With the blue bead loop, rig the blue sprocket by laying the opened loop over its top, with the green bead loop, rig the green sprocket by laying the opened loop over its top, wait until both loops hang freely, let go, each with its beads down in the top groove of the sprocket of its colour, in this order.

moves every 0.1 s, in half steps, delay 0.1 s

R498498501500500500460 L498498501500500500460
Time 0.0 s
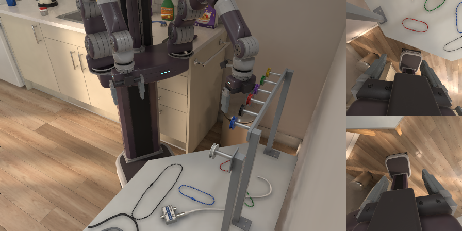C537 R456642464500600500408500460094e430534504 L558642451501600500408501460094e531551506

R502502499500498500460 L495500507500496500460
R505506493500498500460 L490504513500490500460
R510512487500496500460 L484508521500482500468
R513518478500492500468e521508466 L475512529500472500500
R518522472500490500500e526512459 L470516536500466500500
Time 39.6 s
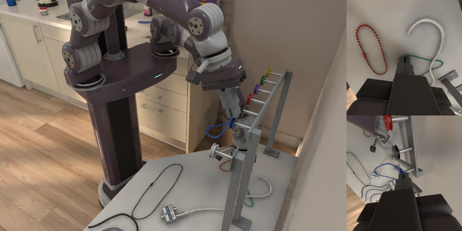C537 R538599381536591478577458452004e462534434 L558691407506600494508493401004e528591459

hold
hold
hold
hold
hold
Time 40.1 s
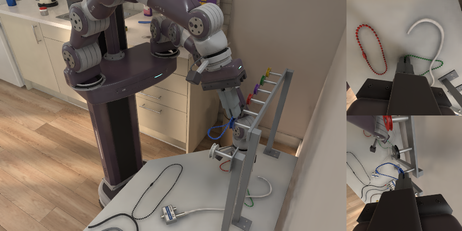C537 R538599381536591478577458452004e462534434 L558691407506600494508493401004e528591459

hold
hold
hold
hold
hold
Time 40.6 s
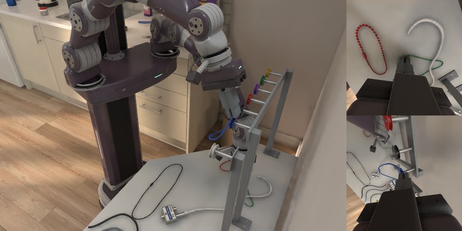C537 R538599381536591478577458452004e462534434 L558691407506600494508493401004e528591459

hold
hold
hold
hold
hold
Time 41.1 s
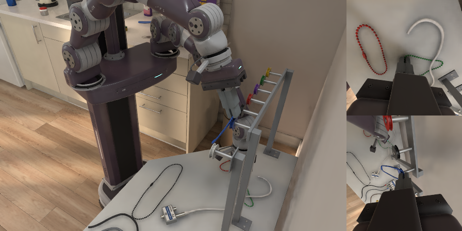C537 R538599381536591478577458452004e462534434 L558691407506600494508493401004e528591459

hold
hold
hold
hold
hold
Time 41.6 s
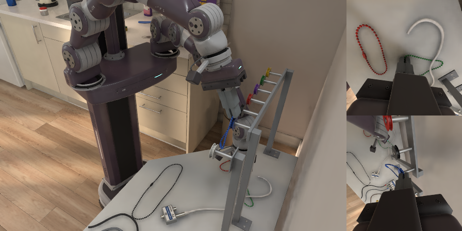C537 R538599381536591478577458452004e462534434 L558691407506600494509493401004e528591459

hold
hold
hold
hold
hold
